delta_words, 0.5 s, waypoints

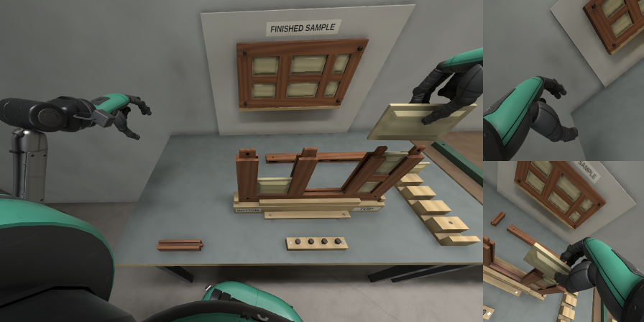R 355 175 282, -2 100 2, 0 -2 100, 12, tips 17 35 124, 22 63 124, 4 62 123, -10 40 66, -21 39 60. L -312 264 417, 7 90 42, -16 43 -89, 69, tips 15 -5 124, 24 -89 125, 6 -89 125, -10 -40 66, -22 -39 60. Base. Head 18 41. Camera 1325, -2 72 69, 100 3 0

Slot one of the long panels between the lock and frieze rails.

R left 93 down 23 away 15 tipaway 1 tipleft 1 close 12t502524490i499489496m501490496l500500500 L right 0 open 1t500500500i500500500r500500500l500500500 E499500
